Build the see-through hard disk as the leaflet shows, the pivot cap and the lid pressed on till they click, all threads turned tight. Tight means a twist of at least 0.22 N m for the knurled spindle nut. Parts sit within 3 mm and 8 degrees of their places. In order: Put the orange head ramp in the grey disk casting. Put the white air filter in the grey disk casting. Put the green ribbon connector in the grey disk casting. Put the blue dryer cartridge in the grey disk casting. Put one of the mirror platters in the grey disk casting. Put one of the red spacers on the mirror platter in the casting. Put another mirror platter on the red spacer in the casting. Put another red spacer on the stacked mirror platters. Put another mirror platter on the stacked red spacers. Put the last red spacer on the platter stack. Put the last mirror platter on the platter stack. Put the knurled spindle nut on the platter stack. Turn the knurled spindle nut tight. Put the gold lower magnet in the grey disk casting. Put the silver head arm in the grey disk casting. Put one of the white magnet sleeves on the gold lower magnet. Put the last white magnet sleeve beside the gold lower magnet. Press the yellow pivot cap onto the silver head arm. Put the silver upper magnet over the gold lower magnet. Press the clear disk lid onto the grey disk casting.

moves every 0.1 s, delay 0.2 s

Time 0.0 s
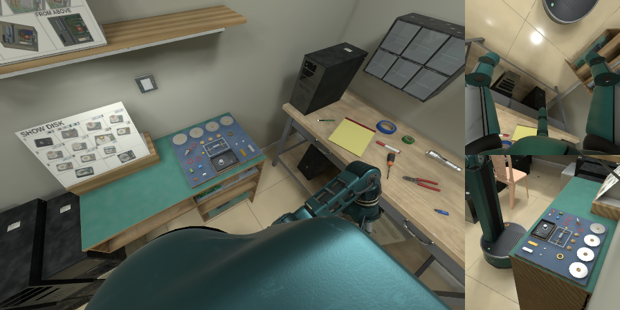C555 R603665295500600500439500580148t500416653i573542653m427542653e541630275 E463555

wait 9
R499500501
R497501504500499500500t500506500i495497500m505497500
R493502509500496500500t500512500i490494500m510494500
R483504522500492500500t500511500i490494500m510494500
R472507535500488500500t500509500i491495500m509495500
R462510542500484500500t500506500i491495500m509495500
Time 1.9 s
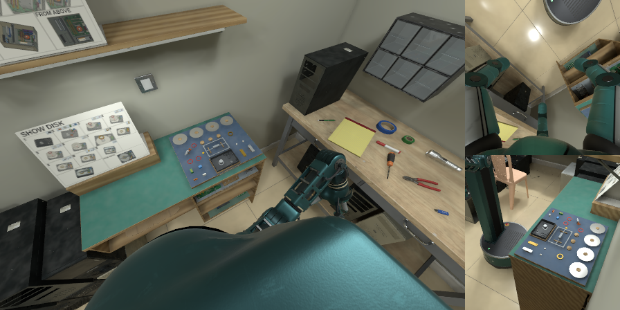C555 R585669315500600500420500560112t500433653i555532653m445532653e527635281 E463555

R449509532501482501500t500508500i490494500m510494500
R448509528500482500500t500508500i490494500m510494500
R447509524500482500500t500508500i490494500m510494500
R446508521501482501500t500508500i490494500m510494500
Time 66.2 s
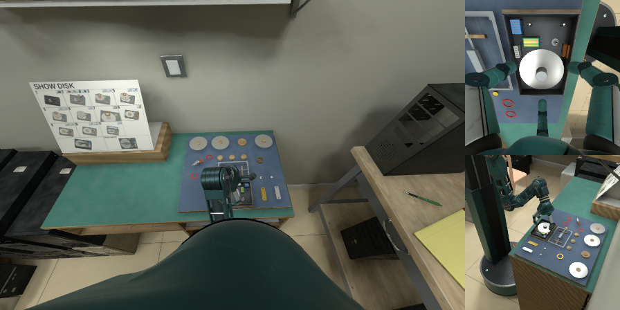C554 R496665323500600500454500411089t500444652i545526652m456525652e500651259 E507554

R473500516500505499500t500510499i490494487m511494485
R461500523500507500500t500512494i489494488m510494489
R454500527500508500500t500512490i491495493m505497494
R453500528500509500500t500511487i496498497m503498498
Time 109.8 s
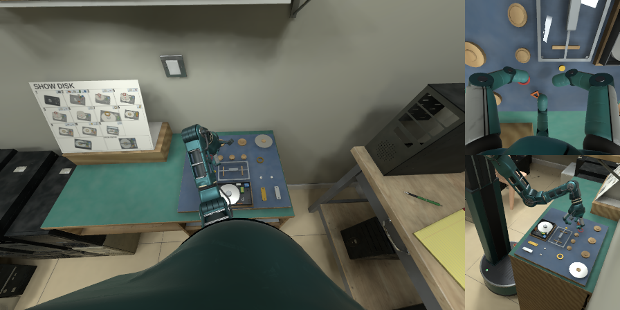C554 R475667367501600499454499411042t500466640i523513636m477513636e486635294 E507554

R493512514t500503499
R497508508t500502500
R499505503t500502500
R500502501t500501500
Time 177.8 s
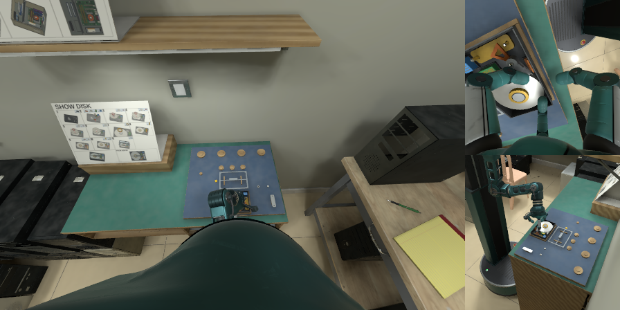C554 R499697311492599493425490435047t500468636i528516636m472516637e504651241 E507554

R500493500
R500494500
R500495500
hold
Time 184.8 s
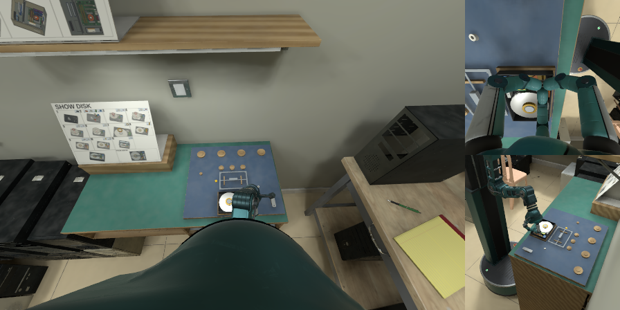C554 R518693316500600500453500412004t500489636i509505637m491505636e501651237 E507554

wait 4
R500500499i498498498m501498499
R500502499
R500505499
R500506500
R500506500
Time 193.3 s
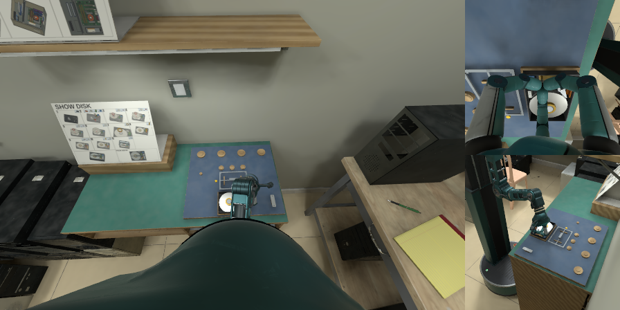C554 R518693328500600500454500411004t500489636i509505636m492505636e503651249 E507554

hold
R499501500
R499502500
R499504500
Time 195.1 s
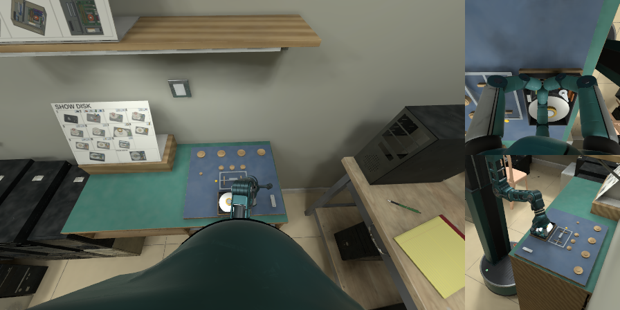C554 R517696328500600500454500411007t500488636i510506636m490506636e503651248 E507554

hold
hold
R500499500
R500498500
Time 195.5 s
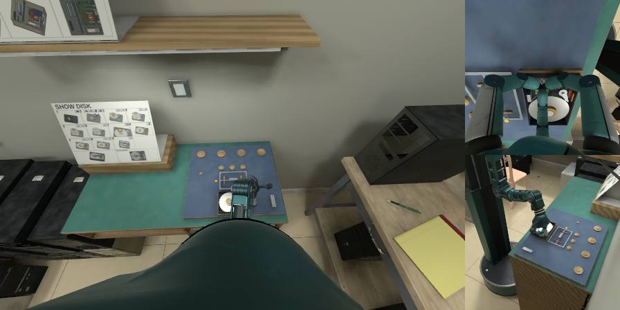C554 R517696328500600500454500411013t500486636i512507637m487507637e503651248 E507554

R500497500
hold
hold
hold
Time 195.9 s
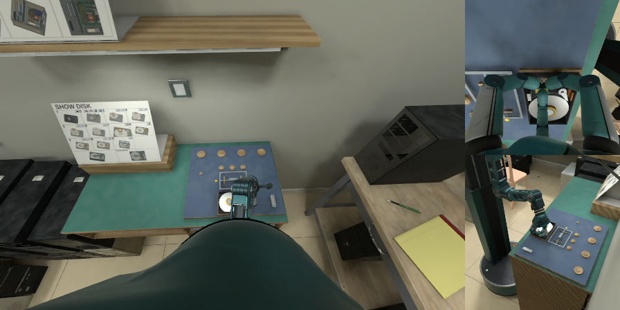C554 R517695328500600500454500411013t500486636i512507637m487507637e503651248 E507554

R500497500t500494500i505503500m496503500
R499494500t500489501i510506500m491505500
R495488501t500484501i514508500m487508500
R488484504499500500500t500484505i516509506m484509506
R474486508497500501500t500484511i516509514m484510514
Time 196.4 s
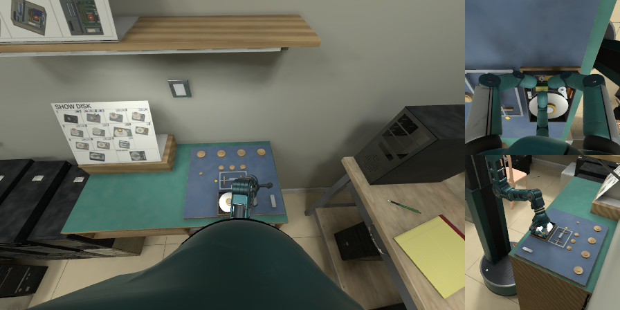C554 R517693328500600500454500411032t500475637i521512637m480512636e503651249 E507554

R461491512495500503500t500483514i512507513m487507513
R451496516493500504500t500482510i516509509m484509509
R448499517493500504500t500485505i513507504m487507504
R449500516494500503500t500491501
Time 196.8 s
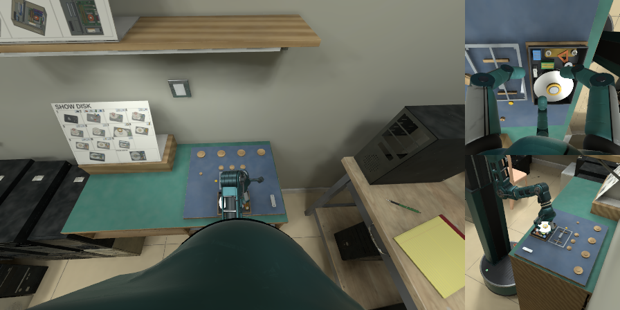C554 R501688333496600494454493412074t500453651i539522651m461522651e501651259 E507554

R453500514494500503500
R460501512495500503500
R467503510496500503500
R476504507497500503500
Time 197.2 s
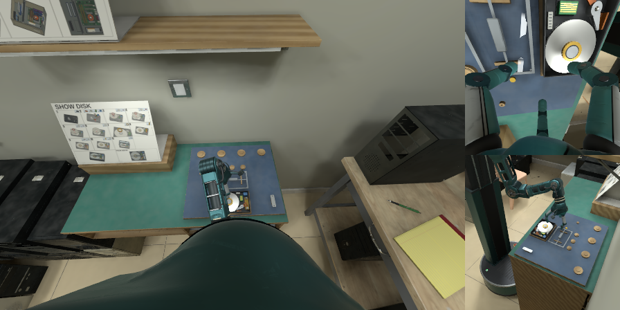C554 R481689339493599485454483413094t500444652i548528652m452528652e495647271 E507554

R484504505
R492503503499500501500
R497501501
R499500500
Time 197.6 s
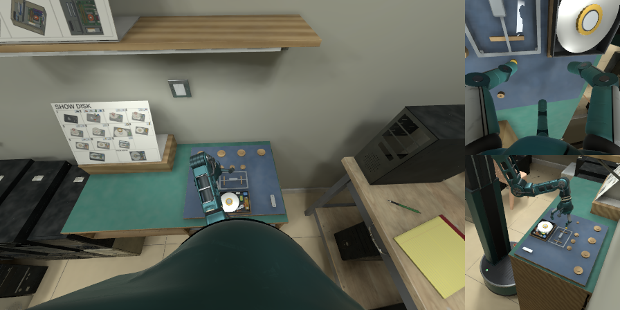C554 R474690341491598482455479413094t500444652i548528652m452528652e492646275 E507554

hold
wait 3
R500501500
R501502500
R501505500
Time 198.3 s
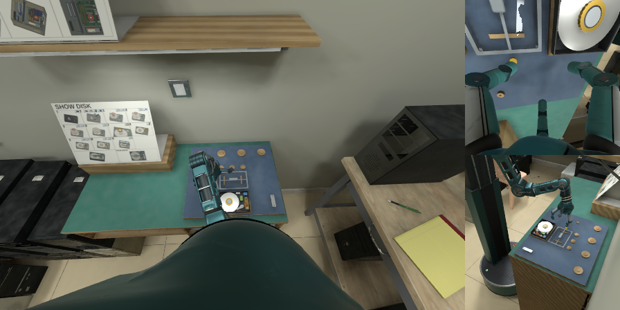C554 R473690341490598482455479413094t500444652i548528652m452528652e492646276 E507554

R500507500
R500508500
R500507500
hold
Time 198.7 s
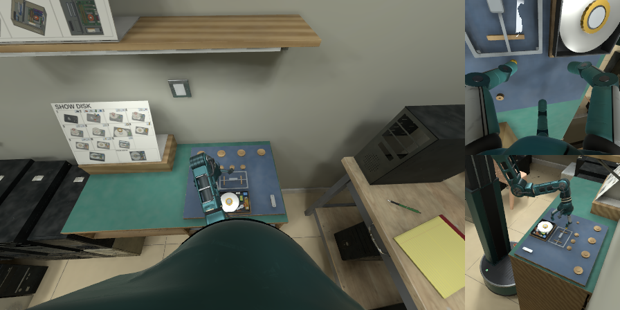C554 R473693341490598481455479413094t500444652i548528652m452528652e492646275 E507554

R500502500
hold
R500502500
R499502500
R496502500
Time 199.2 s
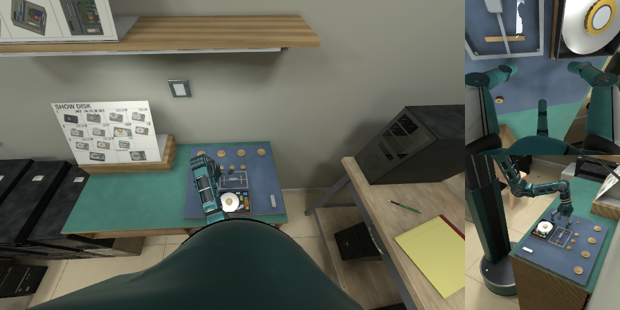C554 R473694341490598482455479413094t500445652i548528652m452528652e492646275 E507554

R492502501
R489502502t500499501
R488501502
R488501501
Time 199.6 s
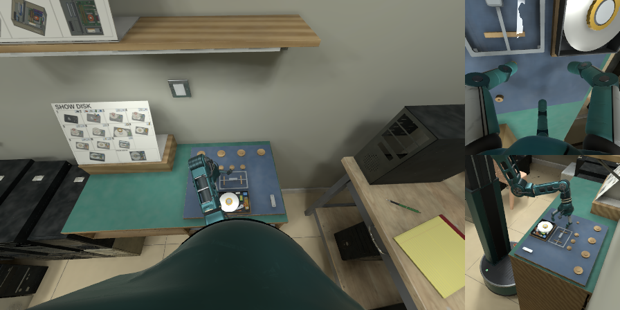C554 R471694342491598482454480413094t500445652i548528652m452528652e491645276 E507554

R491502501
hold
R498501500
R499500500
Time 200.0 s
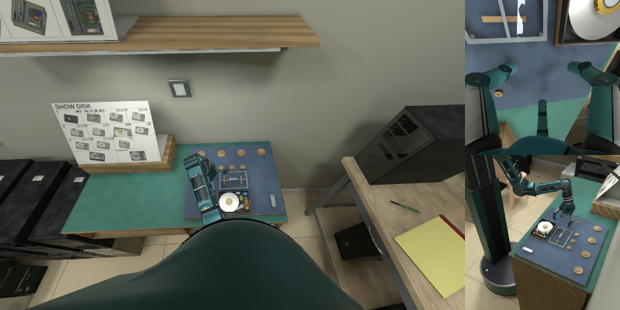C554 R468694342491598483454480413095t500444653i548528652m452528652e490645277 E507554

R499498500
R499495500
R500492500
R500491500t500501499
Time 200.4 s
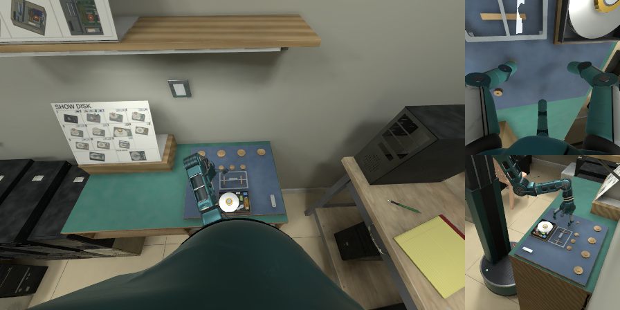C554 R468693342490598482454479413095t500444653i548528652m452528652e490645277 E507554

R500493500
R500495500
hold
hold
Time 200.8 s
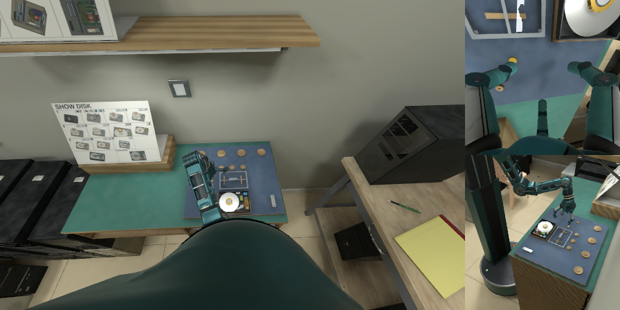C554 R467690342490598482455479413094t500445652i548528652m452528652e490644278 E507554

hold
R501500502501500499500t500506500i495497500m505497500
R503500506503500498500t500512500i490494500m510494500
R506501512506500497500t500512498i490494498m510494498
R508503517508500496500t500511493i490494493m510494493
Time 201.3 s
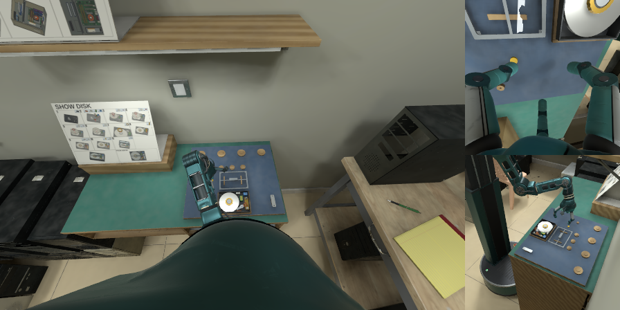C554 R468690343492598483454481413085t500450652i544525652m456525652e489644278 E507554

R509507518509500496500t500511488i490494487m510494487
R508510517508500496500t500512487i489494487m511494487
R507511513507500496500t500511491i490494491m510494491
R505508510505500497500i491495496m509495496
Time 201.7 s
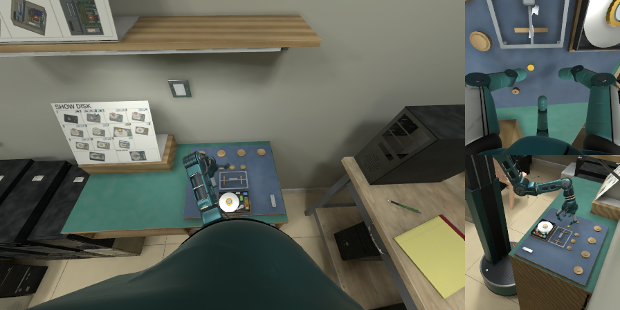C554 R472693350497600495454494412052t500466641i530517641m470517641e490644278 E507554

R503506505503500499500i492495498m508495498
R501503503t500502500
R500501501501500500500t500503500i495497500m505497500
Rt500505500i496498500m504498500
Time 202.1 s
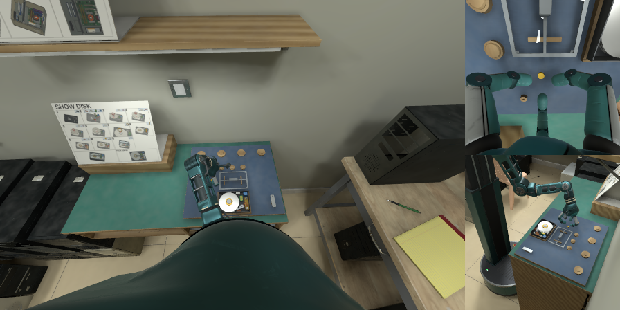C554 R473696354499600499454499411033t500473637i520512637m480512636e490645277 E507554

Rt500506500i497498500m503498500
hold
Rt500504500
Rt500501499i497498499m503498499
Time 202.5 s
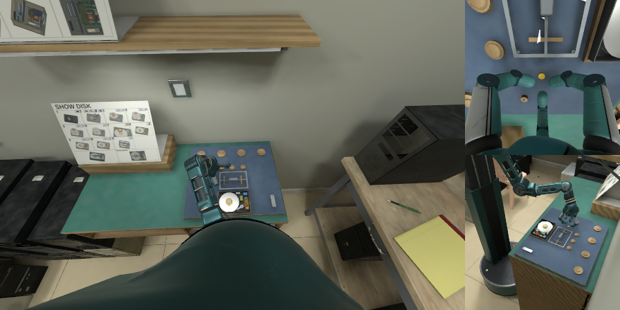C554 R473695354500600500454500411023t500479637i516509636m484509636e490645277 E507554

Rt500501500i499500500m501500500
Rt500501499i498499499m502499499
R501500500t500501500i501501500m499501500
R501502500t500501500
R501504500i501501501m499501501
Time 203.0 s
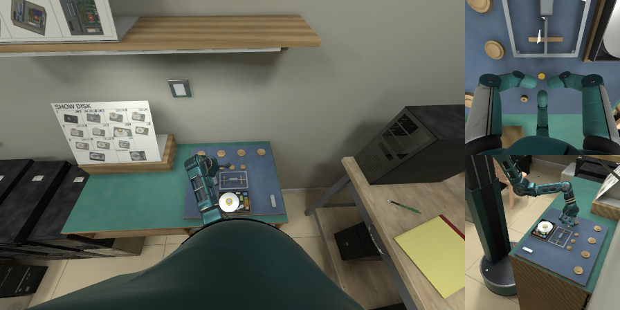C554 R473695354500600500454500411019t500481636i515508636m485508636e490645277 E507554

R501508500
R502512500
R501513500
R500510500
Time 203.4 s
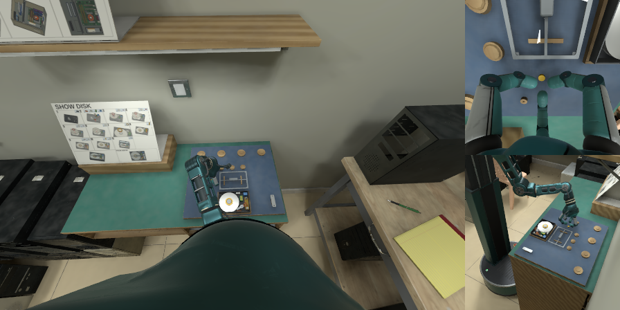C554 R474698354500600500454500411020t500481636i516509637m484509637e490645277 E507554

R500506501
R500503500
R500501500
hold
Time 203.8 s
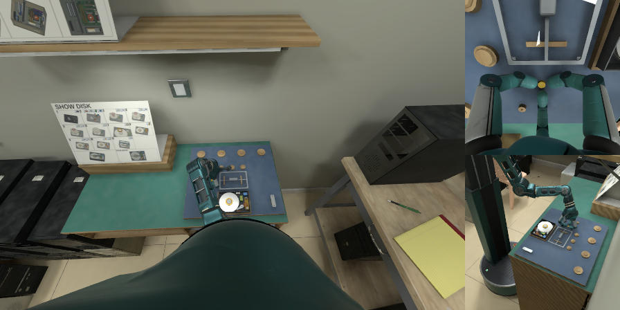C554 R474702354500600500454500411020t500482636i516509637m484509637e490645277 E507554

hold
Rt500505500i495497500m505497500
hold
Rt500505500
Rt500504500i495497500m505497500
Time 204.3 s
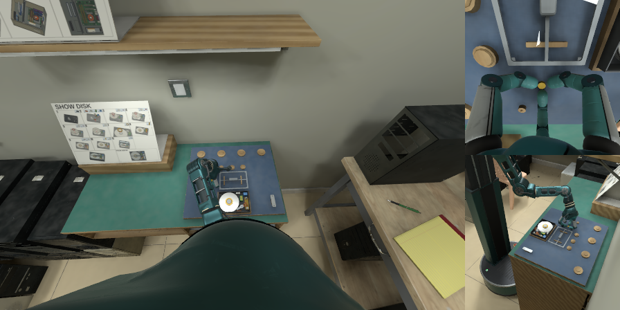C554 R474702354500600500454500411013t500485636i513507637m487507637e490645277 E507554

Rt500504500i495497500m505497500
Rt500499500i499499499m501499499
Rt500501498i497498496m503498496
Ri497498496m503498496
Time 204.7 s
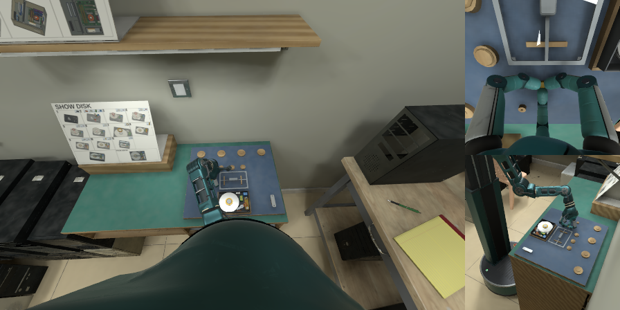C554 R474702354500600500454500411008t500488637i510506638m490506638e490645277 E507554

R500500501i498499498m502499498
R500497500
R502492498
R506485494
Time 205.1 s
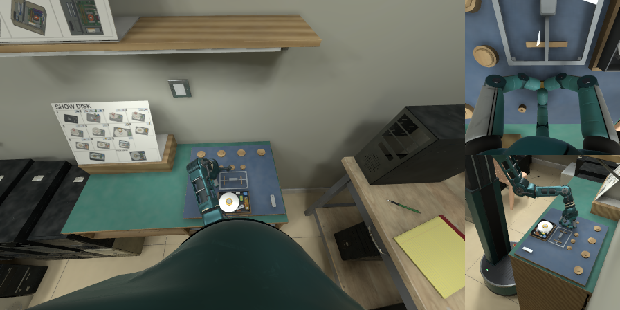C554 R474701354500600500454500411008t500487636i510506636m490506636e490645277 E507554

R515483486
R525485477
R533489469
R537495465
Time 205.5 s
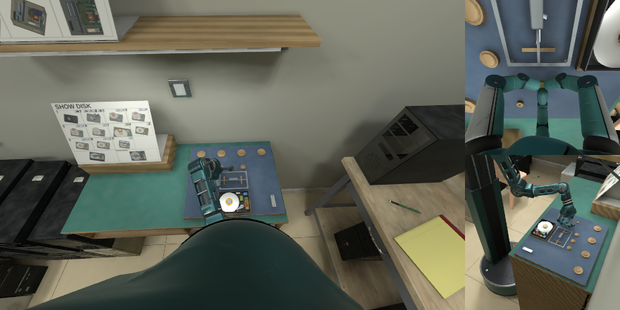C554 R480695348500600500454500411008t500487636i510506636m490506636e494647271 E507554

R538499464
R537500465
R536500467
R533501469
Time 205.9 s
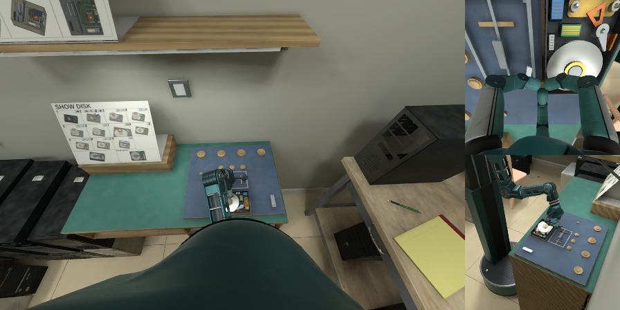C554 R495694333499600501454500411008t500487636i510506636m490506636e501651255 E507554

R529501472
R524500477
R518500483
R512500489
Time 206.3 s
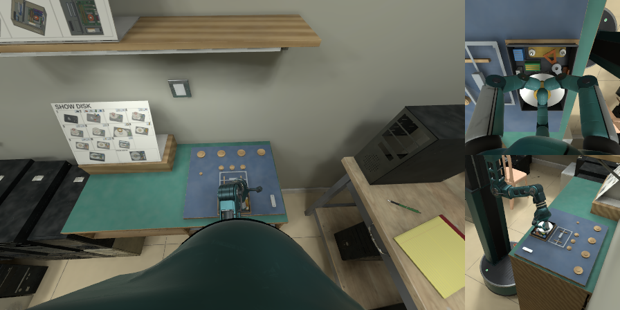C554 R508694322499600500454500411008t500487636i510506636m490506636e503651242 E507554

R507500494
R504501497
hold
hold
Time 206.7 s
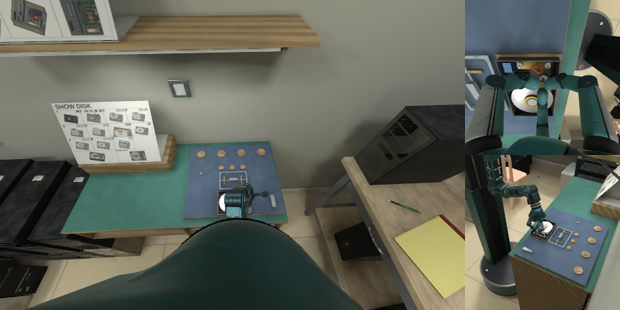C554 R512694318499600500454500411008t500487636i510506636m490506636e502651238 E507554

R500500500500500499500
hold
hold
hold
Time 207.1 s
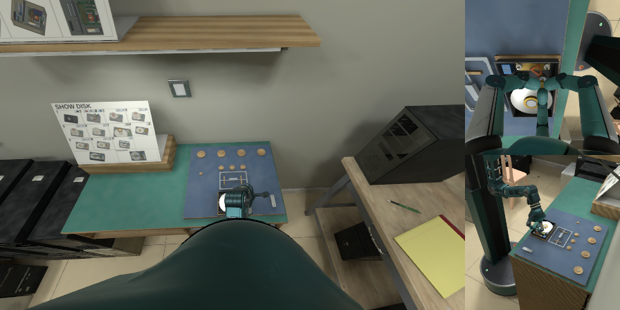C554 R512694318500600500454500411008t500487636i510506636m490506636e502651238 E507554

hold
R500502500
R500504500
R500506499
R500504500
R500502500
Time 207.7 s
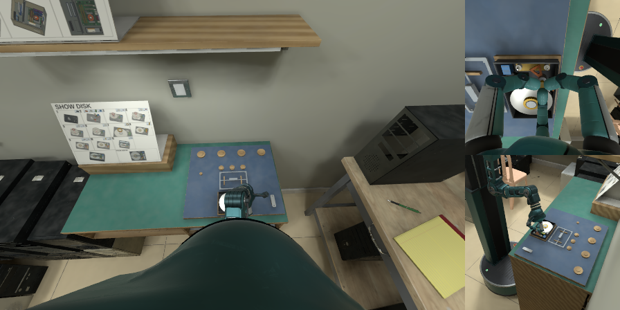C554 R512695318500600500454500411008t500487636i510506636m490506636e502651238 E507554

hold
R500501500
hold
R500500500
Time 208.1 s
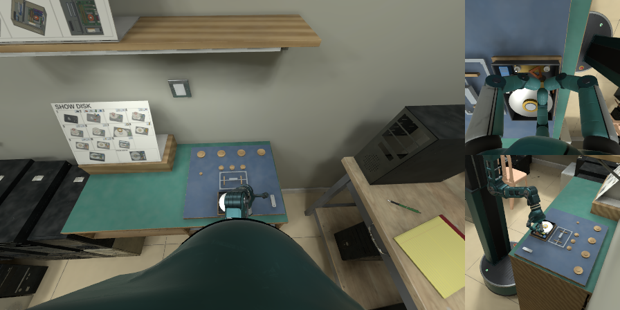C554 R512696318500600500454500411008t500487636i510506636m490506636e502651237 E507554

hold
R500501500
R500502500
R500503500
R500504500
R500505500
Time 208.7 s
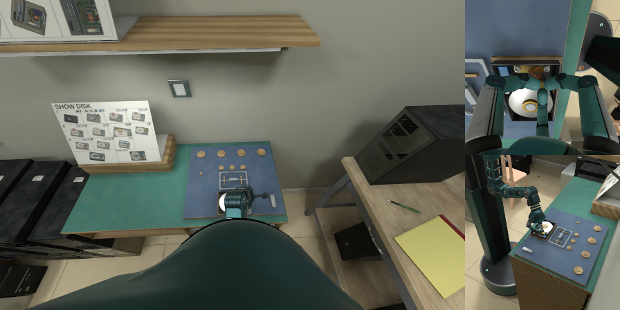C554 R512696318500600500454500411008t500487636i510506636m490506636e502651237 E507554

R500506500t500501500i499498500m502498499
R500507500
hold
R500507500
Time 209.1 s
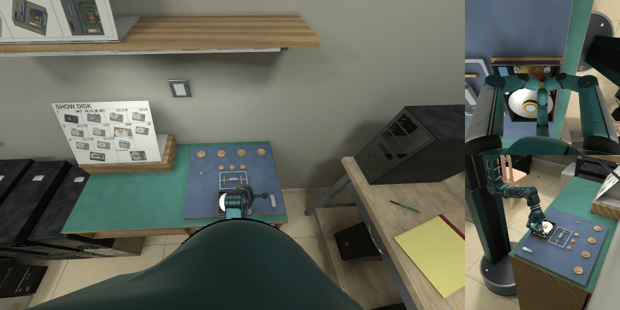C554 R512697319500600501454501411008t500487635i510506635m489506636e503651238 E507554

R500506500
R500504500
R500502500
R500500500i499498500m502497499
R500499500
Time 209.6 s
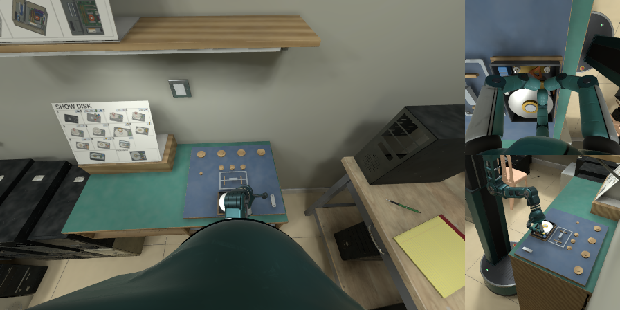C554 R512697318500600501454501411008t500487635i510506636m489506636e502651238 E507554

hold
Ri499498499m502497498
Ri499498499m502497498
Ri499498499m502497498
Ri499499499m501498498
Ri500499500m500499500
Rt500499500i501500500m499500500
Rt500498500i501501500m499501500
Rt500497500i502501500m498501500
Rt500497500i504502500m497502500
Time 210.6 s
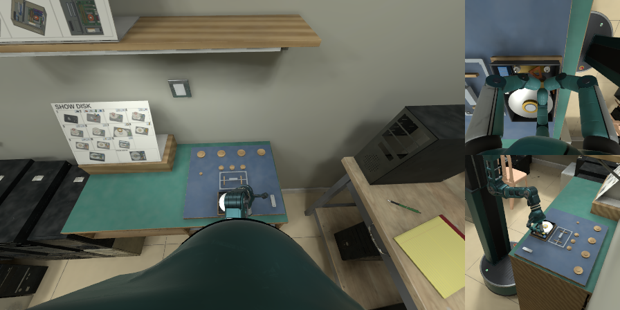C554 R512697318500600500454500411009t500487636i510506636m489506636e502651237 E507554

hold
hold
hold
R500499500
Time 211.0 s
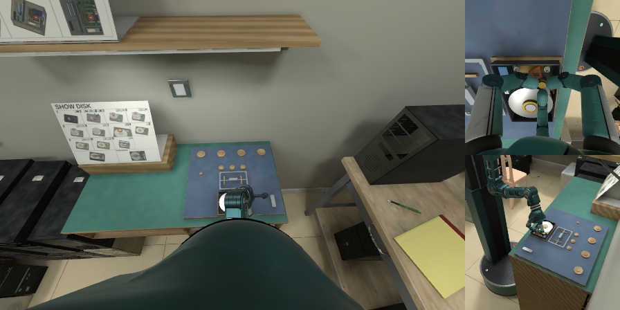C554 R512697318500600500454500411015t500484636i514508636m486508636e502651237 E507554

R500498500
R500497500
hold
R500499500
hold
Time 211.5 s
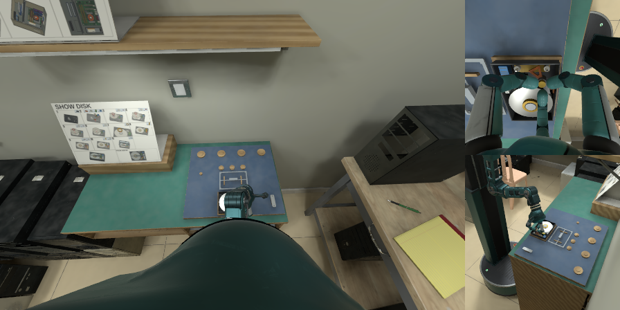C554 R512696318500600500454500411016t500484636i514508636m486508636e502651237 E507554

hold
R500499500t500497500i502501500m497502500
R500498500t500492500i507504500m492504500
R500496500i507504500
R501495500
R504495501500503500500
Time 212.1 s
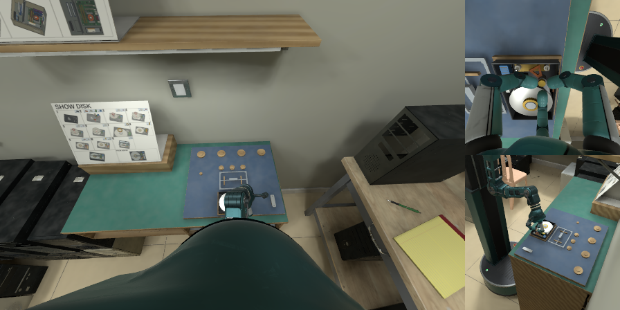C554 R512695318500600500454500411025t500479636i518510636m482510636e502651238 E507554

R509497502500507500500
R521499504500517500500
R533500506500527500500
R541500509500534500500
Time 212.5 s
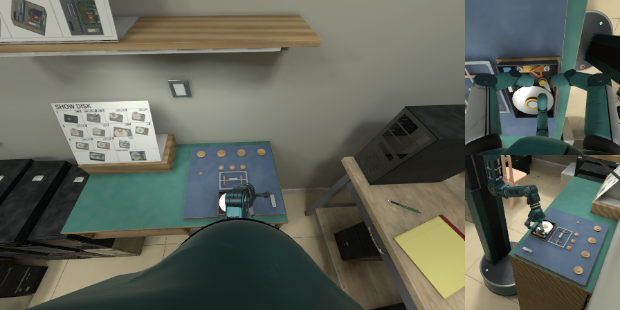C554 R515693319500600500447500415032t500476636i521512636m479512636e502651240 E507554

R544500509499536500500
R544500509499535500500
R541499508500533499500
R534499507500528499500
